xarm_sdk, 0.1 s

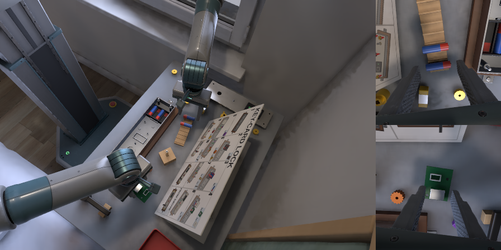R 507 -188 42, 0 0 -100, -10 -99 0, 46. L 503 155 49, -1 0 -100, -98 -21 1, 66. Base. Camera 704 -260 852, -20 41 -89, 85 52 5
right.set_servo_cartesian([506.7, -188.1, 42.1, 179.8, 0.2, -5.8])
right.set_gripper_position(304)
left.set_servo_cartesian([503.2, 155.4, 49.2, 179.7, 0.2, -77.7])
left.set_gripper_position(439)
base.move(0.0, 0.0, 0.0)

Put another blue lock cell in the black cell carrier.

right.set_servo_cartesian([506.6, -188.3, 42.0, 179.9, 0.2, -5.8])
left.set_servo_cartesian([502.0, 156.3, 41.3, 180.1, 0.1, -77.7])
left.set_gripper_position(459)
base.move(0.1, 0.0, 0.0)
